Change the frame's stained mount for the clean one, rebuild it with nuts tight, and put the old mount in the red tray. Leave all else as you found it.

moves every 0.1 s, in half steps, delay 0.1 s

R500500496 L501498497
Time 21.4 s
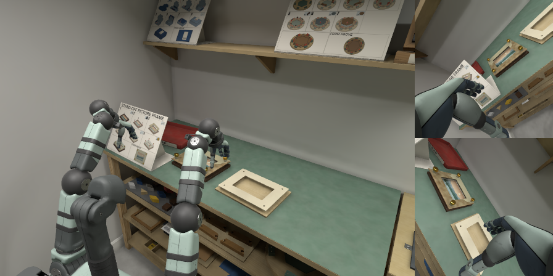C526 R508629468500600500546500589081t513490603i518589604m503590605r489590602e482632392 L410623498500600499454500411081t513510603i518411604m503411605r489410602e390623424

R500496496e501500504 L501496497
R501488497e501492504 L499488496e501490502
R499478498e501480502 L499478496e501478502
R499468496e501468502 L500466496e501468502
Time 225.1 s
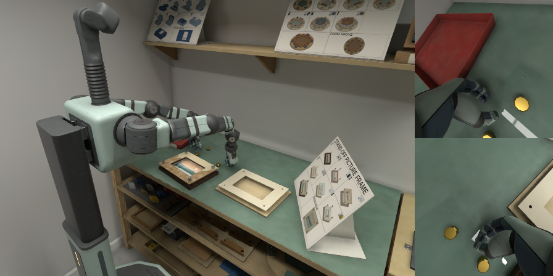C526 R525684554457570557554571454006t513532604i520554605m506549606r492536547e498599488 L483683599539588473557453433030t513484605i520441605m505442605r492466555e427604550

Rt500500499i500501500m500502500 Lt500499500i500497500m501494501
Rt499498500i500503500m500504500 L493502498t500499500i500496500m501494501
Rt499490500i500507500m500510499r500499502 Lm501493501
Rt499484500i500511500m500516499r500499504
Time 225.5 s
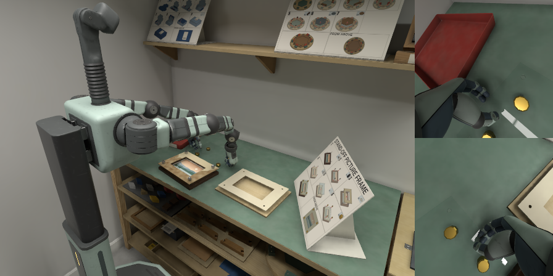C526 R524684554457570556554570454011t513529604i520557605m506550604r492536548e498599488 L483683599539588472557453433031t513483605i519439605m505441604r492466555e427605550

Rt500485501i500511501m499518500r500499504
Rt500493501i500511501m499518501r500499505 Li501497501m500493502
Ri500511501m499517502r500499504
Ri501511500m499516502r500499503
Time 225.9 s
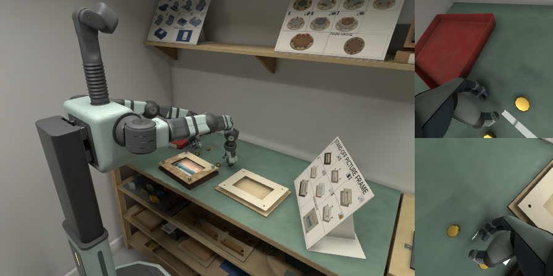C526 R524683555457570557554570454031t512516605i519563605m505558603r492534553e498599489 L482683600539588473557453433032t513483605i520438605m506439605r492466555e427605550

Ri501511500m499516502r500499502
R502510487i501511500m499516502
Rm499516503
R503510489i501511500 Lm499493502
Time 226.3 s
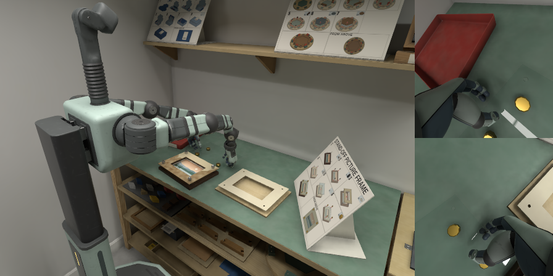C526 R524682555457570557555570454034t513517605i519566605m505561604r492533555e498599489 L482683600539588473557453433032t513483605i520438605m506439605r492466555e427605550

Rm500515502
R503510489m500514502
hold
Ri501510500
R506512483m501513502
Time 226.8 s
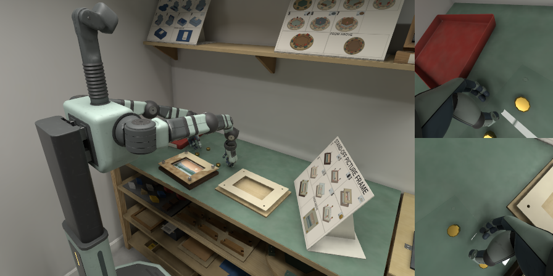C526 R524682555457570556554570454036t513517605i520568605m505563605r492533555e498599489 L482683600539588473557453432033t513483605i520438606m505438605r492466555e427605550

R511512479 Li500499500
R515512475m501512502
R517512474i501509501
R517510474m500511501 Lm500493502
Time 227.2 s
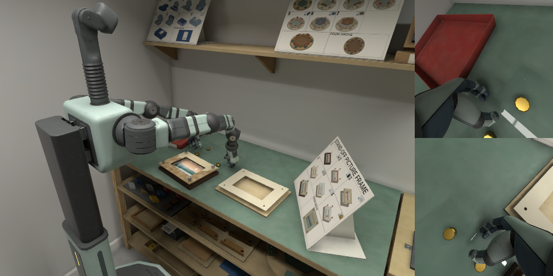C526 R526682552457571556555570454036t513517605i520568605m506564606r492533555e500598486 L482683600539588473557453432033t513483605i520438606m505438605r492466555e427605550

R514508476m500510501 L496504496
R511502479 L496496496
R508494482i501509499m500508500 L493486498499498499500i500501500m501493501
R505474487m500506500 L486468505489500491500e487460531
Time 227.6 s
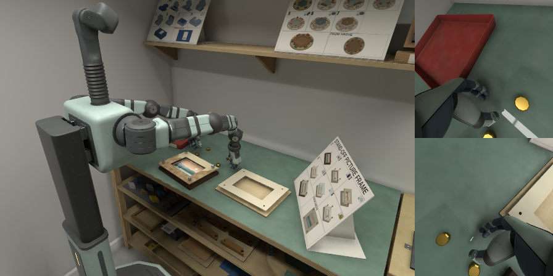C526 R529681549457571556554570453040t513517605i520571606m506569607r492533555e502597484 L482682600540588472557453433035t513483605i520437606m505434607r492466555e427602551

R496454490500498500500m499501500 L478448509480504481500m501500500
R481438488502490496500i500496500m500494499e524464473 L469434499474508475500m500505499
R467440482502480490500i499491500m500491499 L465430486476516474500m499506499
R470458482501462480500i499490500m500492499 L474448478496536481500
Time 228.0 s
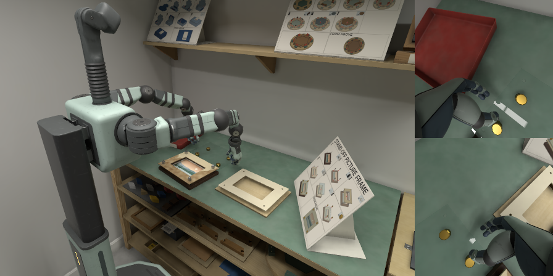C526 R526669546455573552563567460038t512517605i520569605m506565606r492533555e508589476 L478667599551573454540433438033t513483605i520438606m505437606r492466555e414584567

R478480485501446472500i499493500 L485476475520556492500
R482492487501440469500i500496500 L493492471531564498500
R481494485500440467500i500497500 L493494469533564500500
R474492483500438467500i500497500 L489492464533562500500
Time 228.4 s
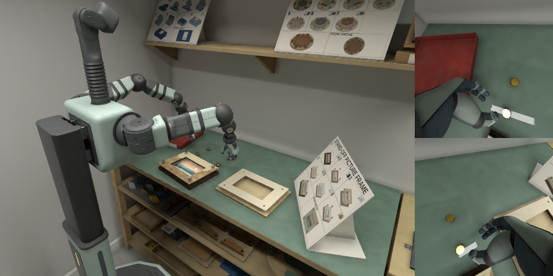C526 R522667543455584531587549495033t512517605i520564605m505562606r492533555e510582471 L476665592530583453503450414033t513483605i520438606m505438606r492466555e408574570

R467490482500438467500 L485490460533562497500
R464488482501440469500 L483490458533564497500
R464488482501440469500e505484482 L485492460533564497500
R467492479500438467500 L486492458531562498500
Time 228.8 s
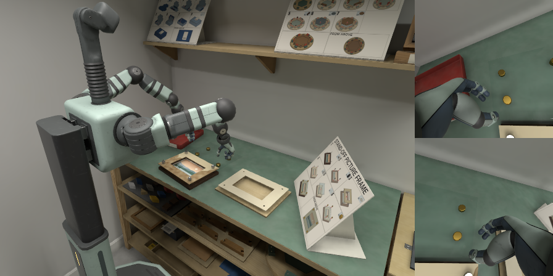C526 R515666539464592515590530532032t512517605i520562605m505562606r492533555e512576467 L473664585514592463465470411033t513483605i520438606m505438606r492466555e406565568

R467492479500438467500 L488492457531562498500
R465490480501440469500 L486492458533564497500
R464492479501440469500 L483492458533564497500
R464492479501440469500 L483492458531562498500
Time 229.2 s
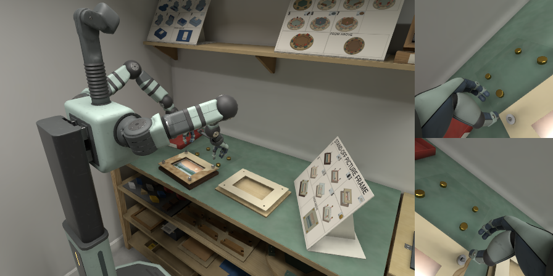C526 R509664535483599503571510570032t512517605i520562605m505562606r492533555e512572462 L470662577502599483427490433033t513483605i520438606m505438606r492466555e405558565

R467494479500442470500e507496478 L485494460530558500500
R475500485499458479500 L488500470521542499500
R486506491500476489500 L492506483513524499500
R494504497500490494500 L496506493
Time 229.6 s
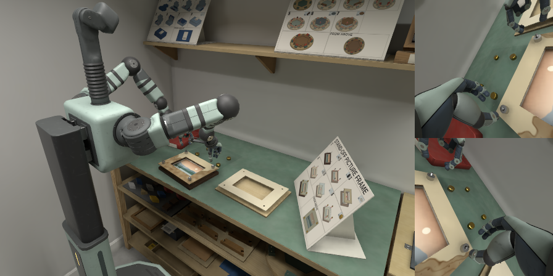C526 R505664531500600500545500589032t512517605i520562605m505562606r492533555e513571458 L467663571500600500409500459033t513483605i520438606m505438606r492466555e406555563

R497502500
L497500500500500500500
hold
hold
hold
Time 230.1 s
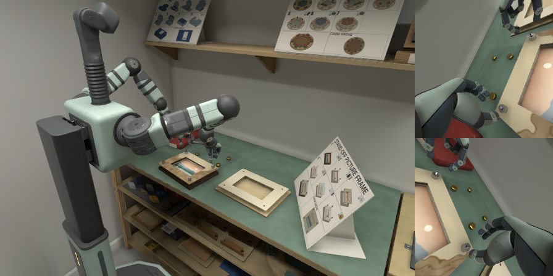C526 R504665531500600500545500589032t512517605i520562605m505562606r492533555e513571458 L467663571500600500409500459033t513483605i520438606m505438606r492466555e406555563

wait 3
L500498500
L503500500
hold
hold
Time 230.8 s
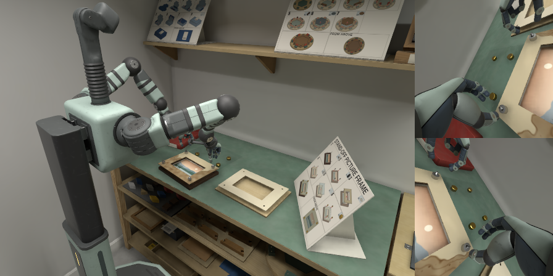C526 R505665531500600500545500589032t512517605i520562605m505562606r492533555e513571458 L468663571500600500409500459033t513483605i520438606m505438606r492466555e407556563

hold
R497520497 L494520497
R497542497 L493540495
R500548497 L496548496500502500500
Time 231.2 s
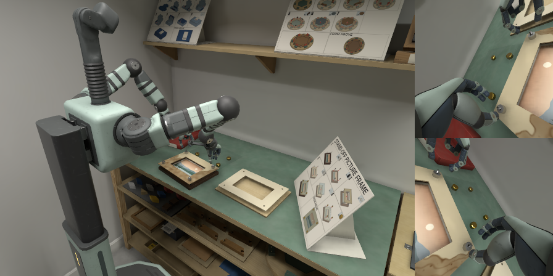C526 R504669531500600500545500589032t512517605i520562605m505562606r492533555e514574459 L467667571500600500409500459033t513483605i520438606m505438606r492466555e408559564

R500542500 L497542497
R499532499 L497532497
R497520497 L497522497
R497510497
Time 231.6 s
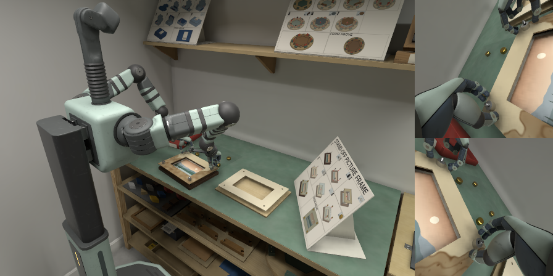C526 R505676531500600500545500589032t512517605i520562605m505562606r492533555e514579461 L467675570500600500408500460033t513483605i520438606m505438606r492466555e411565565

R497506497
hold
hold
Rt501499500
hold
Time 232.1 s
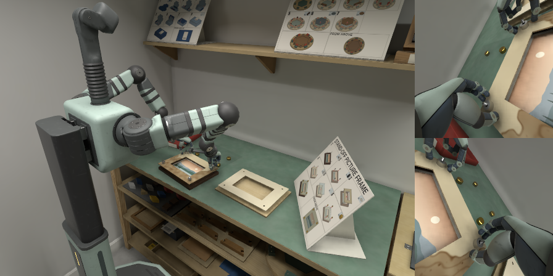C526 R505676531500600500545500589031t512517604i520561605m505561605r492533555e514579461 L467675570500600500408500460031t513483605i520439606m505439606r492466555e411565565

Lt500499500
Rt502500500
Rt501501500i500498500m500498500 Lt500498500i500502500m500502500
Rt501504500i500495500m500495500 Lt500495500i500506500m500506500
R497504497 L499500501t500495500
R497502497t501505500i500495500m500495500 Lt500495500i500506500m500506500
Rt501505500i500494500m500495500 L497498500t500495500i500506500m500506500
R499500499t501505500i500494500m500495500 L497498500t500495500i500506500m500506500
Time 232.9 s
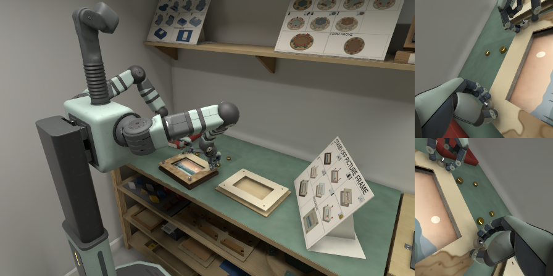C526 R504676531500600500545500589024t512518605i520556606m505555605r492533555e514579461 L467675570500600500408500460019t513478605i520446606m505446606r492466555e411565565

Rt501505500i500494500m500495500 L499498501t500495500i500506500m500506500
Rt500505500i500494500m500495500 L499498501t500495500i500505500m500505500
R497498497t500506500i500495500m500495500 Lt500499499i499502499m500501499
Rt500506500 L497498500t500493498i499504498m500503498r500500499
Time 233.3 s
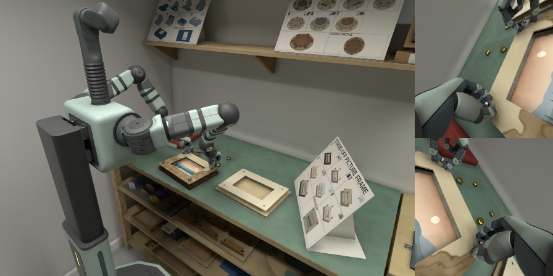C526 R505676531500600500545500589014t512523605i520550606m505550606r492533555e514578461 L467675571500600500408500460012t513475605i520450606m505450606r492466555e410565565

Rt500506499m500500499 Lt501488496i498506498m500505497r500500497
R497494497i499496499m500497499 L496492498t501485495i499507497m500506497e493502507
R497486497t501509497i499493497m500494497r500501498 L496486498m500506497e491496505
R497476500t502513495i498490496m499490496r500500497 L497476500i498508497m500507497r500500498
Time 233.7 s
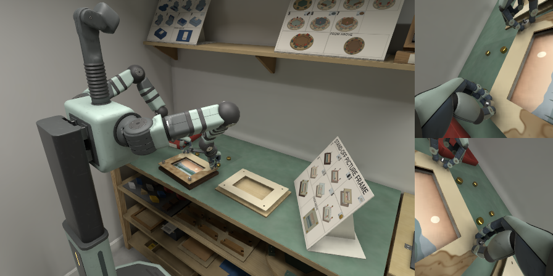C526 R505674531500600500545500589010t512526604i521548606m506549606r492534554e514578461 L467673571500600500408500460009t513473604i521451605m505451605r492466553e409564566

R497468497t502514496 L496468501r500500498
R503462489i498493498r500500498 L487464504i498508498r500500498
R508462476t501513496m500493497r500500498 L475462512
R522474453i498492497r500500498e512492437 L452476525r500500498
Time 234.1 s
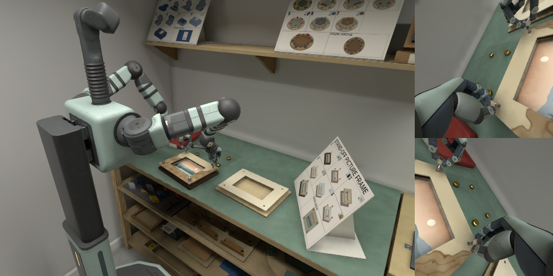C526 R506668528500600500545500589009t513526604i520548606m505548605r492534552e514573456 L465666572500600500408500460009t513472604i520450606m505451605r492466551e405558566

R534494436 L436496534
R531524442r500500498 L442526532
R523548460 L461548523r500499498
R512562481 L481560512
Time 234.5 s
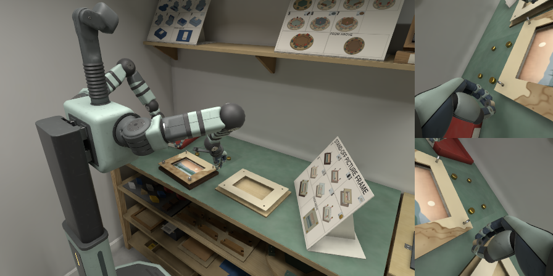C526 R512672517500600500545500589009t513526604i520547605m505548605r492534549e517576443 L453671578500600500408500460009t513472604i520451606m505451605r492466549e398560571

R503560494r500501498 L493560504
R497552500 L497552500
R497540500 L497540497r500499499
R497528497 L497526497
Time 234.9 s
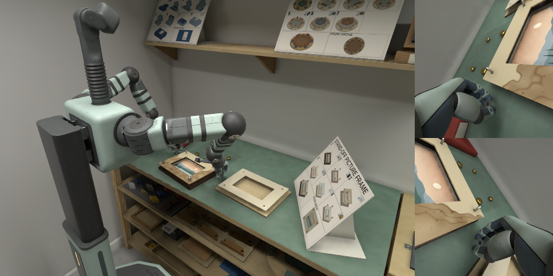C526 R513683516500600500545500589009t513526604i520547605m505548605r492535548e517583447 L453682579500600500408500460009t513472604i520451606m505451605r492465547e401570574

R497518497r500501499 L497518497
L499510499
R497502500
L499500499
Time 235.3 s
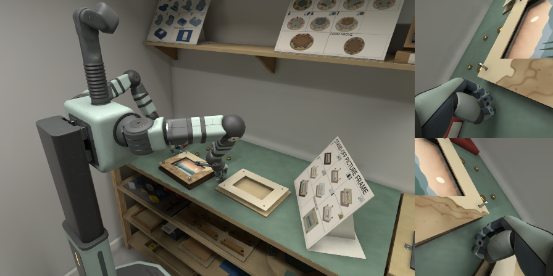C526 R512686516500600500545500589009t512526604i520547605m505548605r492536547e517585448 L453685579500600501408500460009t513473604i520451606m505451605r492464547e401572574

hold
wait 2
Rt500507498i499497499m500497499 Lt500493499i499504499m500503499
R499500499t500501500i500500501m500499500 Lt500500499i500501500m500501500
Rt500499500i500501500m500501500 Lt500501500i500499500m500499500
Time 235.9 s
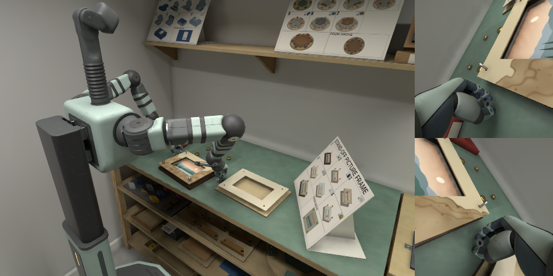C526 R512686516500600500545500589010t512525604i520547606m505548605r492536547e517585448 L453685579500600501408500460010t513474604i520451606m505451605r492464547e401572574

hold
Rt500500499i500502500m500501500 Li500498500m500498500
Rt500499500i500502500m500502500 Lt501500500i500498500
Rt500495500i500506500m500506500 Lt500504500i500493500m500494500
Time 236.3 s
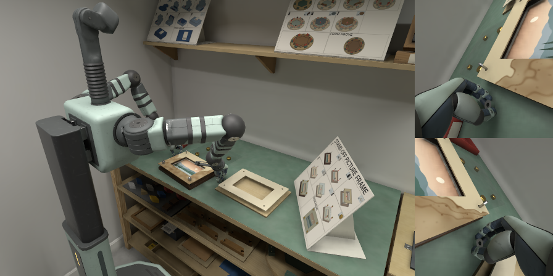C526 R512686516500600500545500589013t512523604i520549606m505549606r492536547e517585448 L453685579500600500408500460014t513475604i520450606m505449606r492464547e401572574

Rt501491500i500513499m500513499r500499504 Lt500509499i500487499m500489499r500501504
Rt501488500i500516499m500513500r500498506 Lt500509500i500485499m500490500
Rt501489500i500511499m500507500r500499507 Lt500506500i499487499m500494500r500501504
Ri500503500 Lt500502500i500497500r500501505
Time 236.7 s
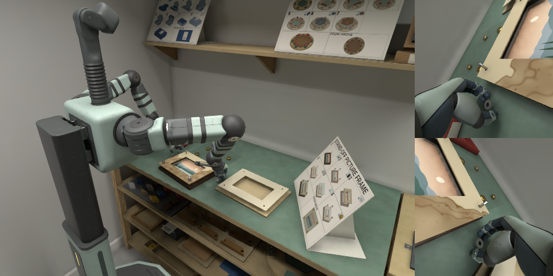C526 R513686516500600500545500589034t513515604i520562605m505562605r492534551e517585447 L453685579500600500408500460033t513483604i520437605m505439605r492465550e402573574

Ri500498501r500500503 Li500503501
Rt500504500i500498501 Lt500499500i500500501r500500504
Rt500507500i499500500m500499500 L499496499i500502500
Rt500513499i499498499m500496499r500500499 Lt500497500m500501500
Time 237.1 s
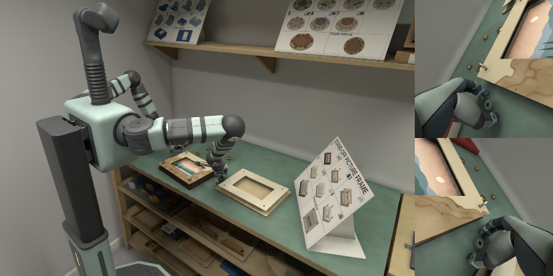C526 R512686516500600500545500589038t513512604i520563605m505562605r492534555e517585447 L453685579500600500408500460035t513484604i520435605m505438605r492466555e401572574

Rt501516497i499495499m500493498r500500497 Lt500492499i500504499m500504499r500500499
R499486501500496500500t501515497i500494499 L499486501500502500500t500487497i500506499m500507498r500500497
R497460500500492500500t499495501i501501501m500503501r500500502 L499462501500508500500t500502500i500499500m500499500r500501500
R496434498500488500500e500466470 L496436498500512500500i500499501r500500501
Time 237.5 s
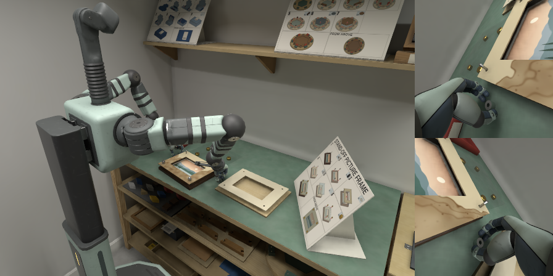C526 R512684516500600500543501590017t514528602i519558604m505556603r492534553e517582446 L453683579500600500408500461021t513475603i520440604m505443604r492466554e400569573

R493414495500484500500e497456462 L493414493500516500500
R474418489501476499500i500501500 L486418473500524500500
R440444479500466500500t500499500 L474446442500534500500e466456493
R416472471500460500500 L465474421500540500500
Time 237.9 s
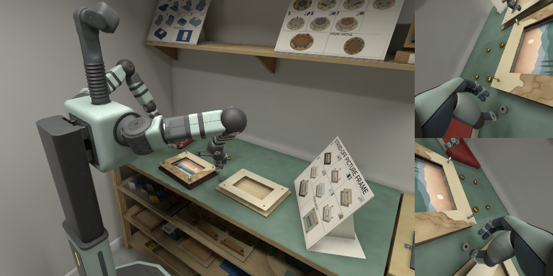C526 R508668515500600500529500596031t512517604i520561605m505561605r492534556e517574437 L451667575500600501403500476032t513482604i520438605m505438605r492466555e393556571

R408488471500460500500 L464488414499540501500
R411494471500462500500 L465494415499536501500
R420496473500466500500 L469498422500532500500
R432498476500472500500 L473498432500528500500
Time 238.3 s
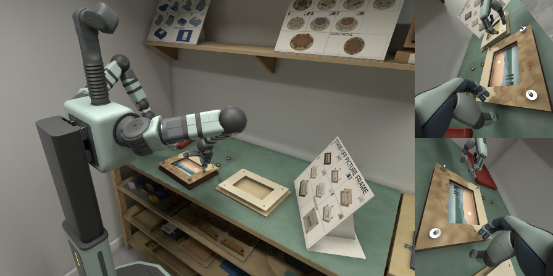C526 R489665509500600500500500600031t512517604i520561605m505561605r492534556e516574433 L444664556500600500400500504032t513483604i520438605m505438605r492466555e391553570

R441498481500478500500 L475498444499524501500
R454498485499482501500 L479498457499518501500
R465498489499486501500 L486498467499514499500
R476498492500492500500 L491500478499510499500
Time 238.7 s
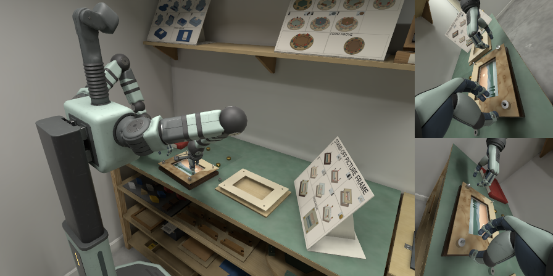C526 R478665505500600500484500599031t512517604i520561605m505561605r492534556e516574435 L440664545500600500402500520032t513483604i520438605m505438605r492466555e392553570

R487498495500496500500 L495500491500504500500
R496500498
hold
hold
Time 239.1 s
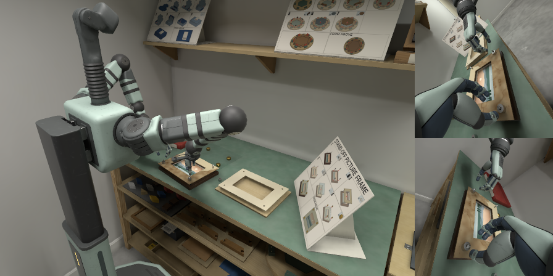C526 R476665504500600500481500598031t512517604i520561605m505561605r492534556e516574435 L439664543500600500403500524032t513483604i520438605m505438605r492466555e392553570

hold
R499520499 L497520500
R497540497 L497540500
R499546499 L499546499
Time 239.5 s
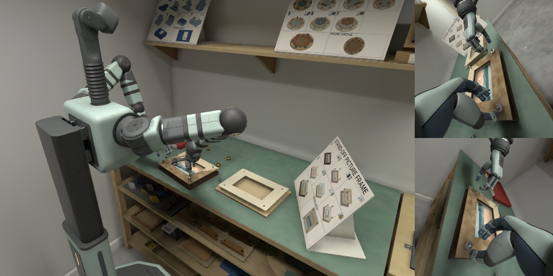C526 R476670504500600500481500598031t512517604i520561605m505561605r492534556e517577436 L439669543500600500403500523032t513483604i520438605m505438605r492466555e394557572

R499540501 L499540499
R497530500 L499530499
R497520497 L496520498
R497510497
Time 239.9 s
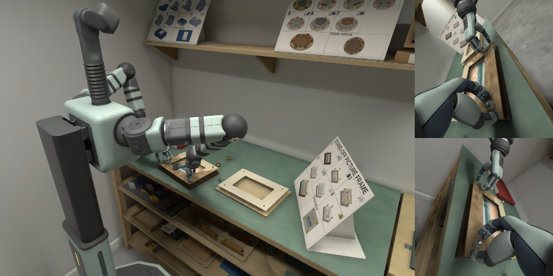C526 R476676504500600500481500598031t512517604i520561605m505561605r492534556e518582438 L439675543500600500403500523032t513483604i520438605m505438605r492466555e396564574

L497502500
Rm501501500
hold
hold
Rt501503500i500497500m500497500 Lt500497500i500503500m500503500
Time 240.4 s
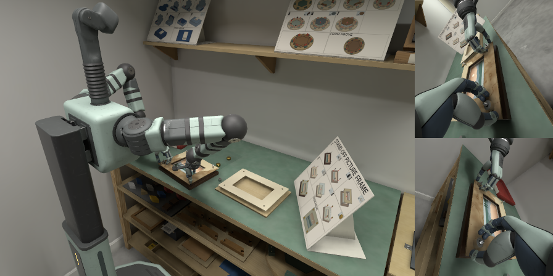C526 R476676504500600500481500598032t512517604i520561605m506562605r492534556e518582439 L439675543501600500403501523032t513483604i520439605m505438605r492466555e396564574

R499502499t501504500i500495500m500495500 Lt500496500i500505500m500504500
Re502506493 L499500501m500504500
Rt500504500i500495500m500495500 Lt500497501i500506500m500504501
R497500497t500504500i500495500m500495500 Lt500497501i500506500m500504501
Rt500504500i500494500m500495500 Lt499497500i500506500m500505500
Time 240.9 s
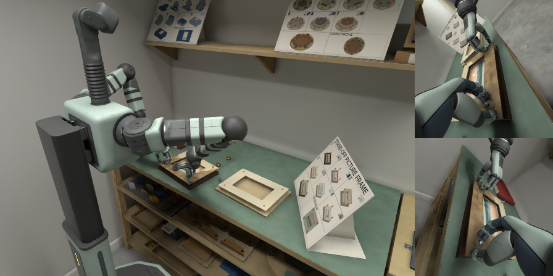C526 R476676504500600500481500598023t512520604i520556606m506555605r492534556e518583438 L439675544500600500403500523022t513478605i520444606m505444606r492466555e396564574

R499498499t500505500i500494500m500495500 L496498501t499495500i500506500m500506500
Rt500505500i500494500m500495500 Lt500495500i500506500m500506500
Rt500504500i500494500m500496500 Lt500495500i500505500m500505500
Rt500504500 Lt500498499i500503499m500501499
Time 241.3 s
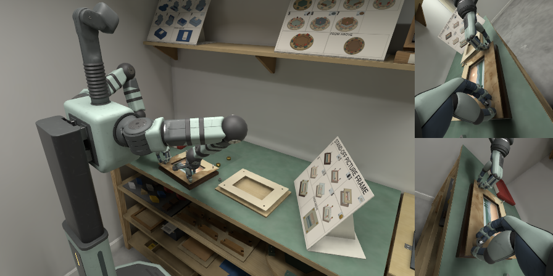C526 R476676504500600500481500598013t512524605i520551606m506550605r492534556e518582438 L439675544500600500403500523013t512475605i520449606m505450606r492466555e396564574

R497494500t501505499i499497499m499498499r500500499 L497494500t501493498i499504498m500503498r500500499
R497486500t501510497i498495498m499496498r500500497 L497488500t501487496i498507497m500505497r500500497
R497476500t502514495i498493497m499494497 L497478500t502485495i498508497m499507497
R500470497 L499470501
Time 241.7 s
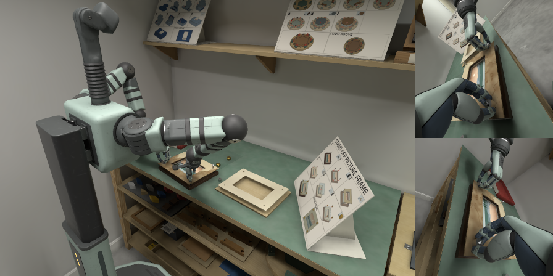C526 R476674504500600500481500598010t513526604i520550606m505548605r492534554e518580437 L439673544500600500403500523010t513473604i520450606m506451605r492466553e395561573

R511464498t501514496i499491497m500493497r500500498 L498462513i498509497r500500498
R528462498r500500498 L499462531t501487496r500500498
R561474501t500513496r500500498 L500474562t500487496r500500498
R586492502 L504492586
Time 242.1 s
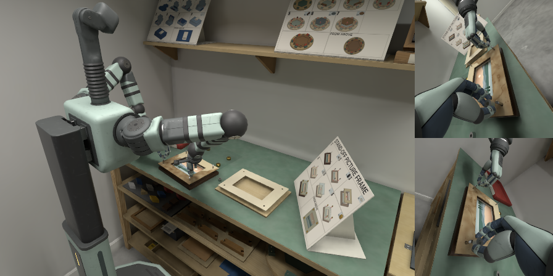C526 R481667504500600500481500598009t513527604i521549606m505548605r492534551e516575431 L439666549500600500403500523009t514472604i520450606m504451605r492466551e390554572

R591514501r500500498 L502514591i499509497r500500498
R578532502 L503534577
R547552500 L501552545
R514564498r500501498 L498564515t499487495r500499498
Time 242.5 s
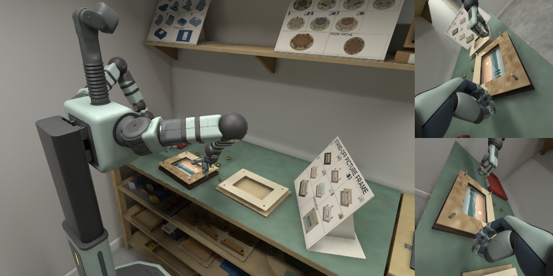C526 R499671505499600500481500598009t513527604i521548606m505548605r492534549e517578428 L440670566500600500403500523009t513472604i521451605m504451605r492466549e388561576

R499560499 L497560500
R496548498 L499548496
R496536498 L499536496
R499524499r499501499e502520509 L497524497t501487496r499499499
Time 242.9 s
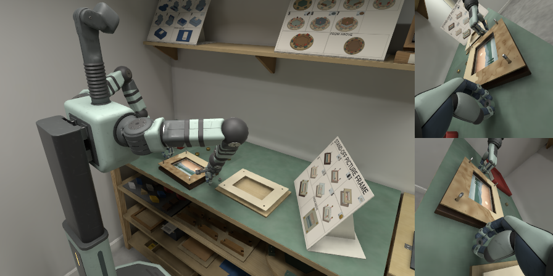C526 R500683504500600499481500598009t513527604i521548606m505548605r492535548e518584434 L440682567500600500403500523008t512472604i521451605m504451605r492465547e391571578

R499512499 L499510499
L499502499
hold
hold
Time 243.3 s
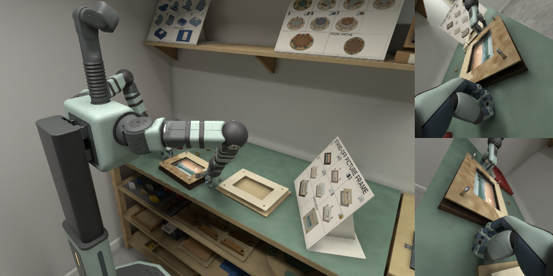C526 R500686504500600500481500598009t513527604i521548606m505548605r491536547e518586434 L440685567500600500403500523009t512472604i521451605m504451605r491464546e391573579

Rt500507499i499496499m500497499 Lt500493498i499504499m500503499
R499500499t500501500i500501500m500499500 Lt500500499i500501500m500501500
Rt500499500m500501500 Lt500501500i500499500m500499500
Ri500501500
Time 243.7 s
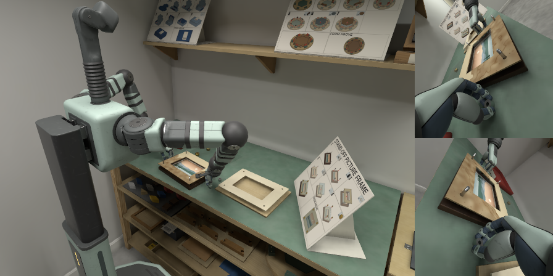C526 R500686504500600500481500598011t513525605i521549606m505548605r491536547e518586434 L440685567500600500403500523011t512474604i521451606m504451605r491464546e391573579

Ri500501500m500501500 Lt501500500i500499500m500498500
Rt500499500i500502500m500502500 Lt500501500i500498500
Rt500495500i500506500m500506500 Lt500504500i500494500m500494500
Rt500490499i499513499m500512499r500499504 Lt500508500i500488500m500491500r500501504
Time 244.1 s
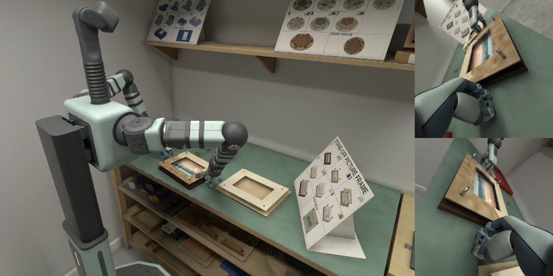C526 R500686504500600500481500598013t513524604i521550606m505551605r491536547e518586434 L440685567500600500403500523014t512475604i521449605m504448605r491464546e391573579

Rt500487500i499515499m500511500 Lt501506500i500488499m501493500
Rt500488500i499513499m500507500r500499504 Lt501503500i499490499r500501504
Ri500503500r501499505 Li499497500r500501505
Ri500498501 Li499502501
